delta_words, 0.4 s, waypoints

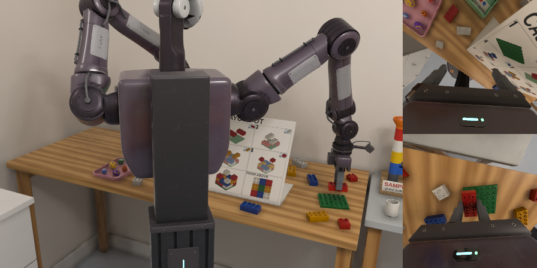R 487 605 1289, 0 100 0, -17 0 -99, 30. L -84 426 1411, 0 100 0, 99 0 17, 110. Base. Camera 663, 0 31 95, 100 -1 0

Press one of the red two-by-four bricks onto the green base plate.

R right 1 down 10 away 1 cw 1 close 10 L right 0 tipaway 0 B500500500
